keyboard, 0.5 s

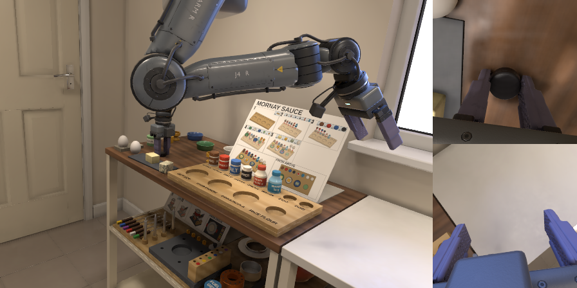R 370 158 717, 61 79 9, 25 -9 -96, 94. L -190 437 1334, 1 100 0, 67 0 75, 36. Base. Camera 453, 2 27 96, 100 -9 0

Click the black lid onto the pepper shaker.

L> d6 r36 s4 x12
